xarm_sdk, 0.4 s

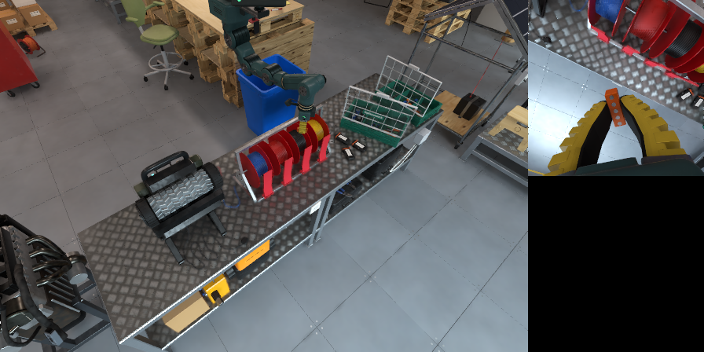R 549 -12 569, 0 0 -100, -67 74 -1, 13. Base. Camera 1230 -761 1492, -49 37 -79, 61 79 0
arm.set_servo_cartesian([549.3, -11.6, 569.5, -179.7, 0.1, -137.9])
arm.set_gripper_position(116)
base.move(0.0, 0.0, 0.0)

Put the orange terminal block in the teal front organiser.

arm.set_servo_cartesian([549.3, -11.2, 569.6, -179.7, 0.1, -137.8])
arm.set_gripper_position(92)
base.move(0.0, 42.2, 0.0)
